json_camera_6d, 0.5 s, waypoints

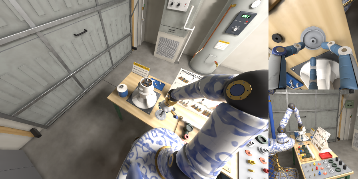R 227 174 714, 0 57 82, -100 -6 4, 47, tips 0 -32 146, 27 15 146, -27 16 147. Base. Camera 1484, 0 -57 -82
{"arm": {"position": [0.227, 0.174, 0.714], "rotation": [-0.073, 0.822, -0.564, -0.997, -0.062, 0.039], "gripper": 0.047, "thumb": [0.000, -0.032, 0.146], "index": [0.027, 0.015, 0.146], "middle": [-0.027, 0.016, 0.147]}, "base": [0.000, 0.000, 0.000]}

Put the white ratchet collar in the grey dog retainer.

{"arm": {"position": [0.208, 0.031, 0.588], "rotation": [-0.072, 0.822, -0.565, -0.997, -0.062, 0.037], "gripper": 0.108, "thumb": [0.000, -0.063, 0.147], "index": [0.054, 0.032, 0.147], "middle": [-0.053, 0.031, 0.147]}, "base": [0.000, 0.000, 0.000]}
